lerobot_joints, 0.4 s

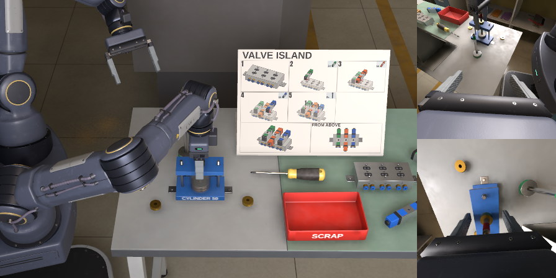R joints 18 51 54 87 -58 81 65, 511 -115 902, 0 0 -100, 26 96 0, 72. L joints 22 11 1 109 33 65 59, 410 210 978, 16 -74 -65, -98 -16 -6, 110. Torso joints 453. Base. Camera 245 -1216 2037, 19 71 -68, 97 -26 0
{"right_j1.pos": 17.6, "right_j2.pos": 50.8, "right_j3.pos": 54.5, "right_j4.pos": 86.8, "right_j5.pos": -58.2, "right_j6.pos": 80.5, "right_j7.pos": 65.1, "right_grip.pos": 65, "left_j1.pos": 21.9, "left_j2.pos": 11.2, "left_j3.pos": 0.7, "left_j4.pos": 109.3, "left_j5.pos": 33.2, "left_j6.pos": 64.8, "left_j7.pos": 58.9, "left_grip.pos": 100, "t1.pos": 453.4, "forward.pos": 0.0, "left.pos": 0.0, "turn_left.pos": 0.0}

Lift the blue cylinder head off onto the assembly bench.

{"right_j1.pos": 17.6, "right_j2.pos": 50.9, "right_j3.pos": 54.4, "right_j4.pos": 86.7, "right_j5.pos": -58.1, "right_j6.pos": 80.7, "right_j7.pos": 64.9, "right_grip.pos": 42, "left_j1.pos": 21.9, "left_j2.pos": 11.2, "left_j3.pos": 0.7, "left_j4.pos": 109.3, "left_j5.pos": 33.1, "left_j6.pos": 64.8, "left_j7.pos": 58.9, "left_grip.pos": 100, "t1.pos": 453.3, "forward.pos": 0.1, "left.pos": 0.0, "turn_left.pos": 0.0}
